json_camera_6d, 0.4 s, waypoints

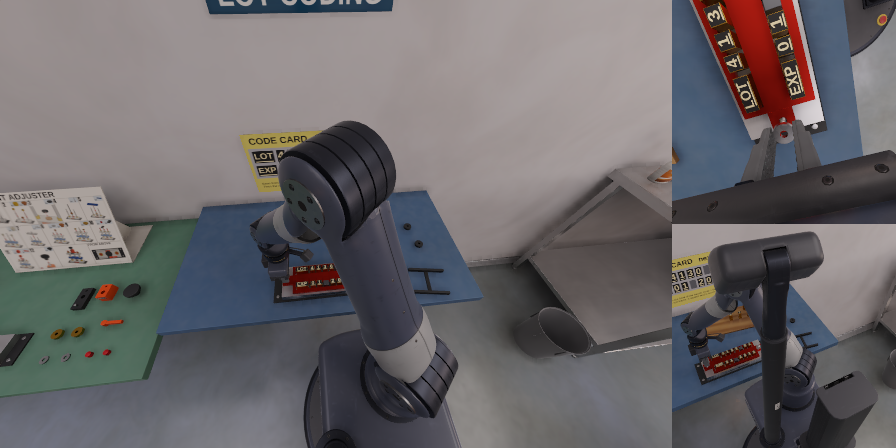R -157 158 696, 0 64 76, 11 76 -64, 22. Base. Head -6 50. Camera 713, 0 -64 -77
{"arm": {"position": [-0.157, 0.158, 0.696], "rotation": [0.994, -0.081, 0.070, 0.107, 0.760, -0.640], "gripper": 0.022}, "base": [0.000, 0.000, 0.000], "head": [-0.109, 0.879]}

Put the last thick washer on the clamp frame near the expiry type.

{"arm": {"position": [-0.157, 0.161, 0.701], "rotation": [0.994, -0.094, 0.055, 0.108, 0.764, -0.636], "gripper": 0.000}, "base": [0.000, 0.000, 0.000], "head": [-0.109, 0.879]}
